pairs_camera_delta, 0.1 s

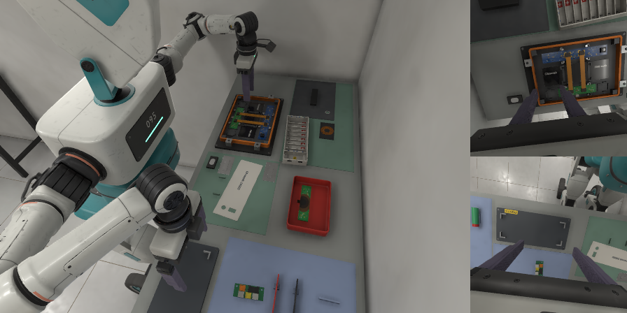R -97 220 633, 6 66 75, 25 -73 63, 128. L 52 -245 1081, 7 67 74, -25 73 -64, 57. Base. Camera 1519, -6 -66 -75

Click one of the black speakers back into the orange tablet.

R: position x=+0 y=+0 z=+0 | L: position x=+0 y=-33 z=+31 rotation rx=+0.3 ry=+0.0 rz=+0.0 | base forward=+0 left=+0 turn_left=+0.0
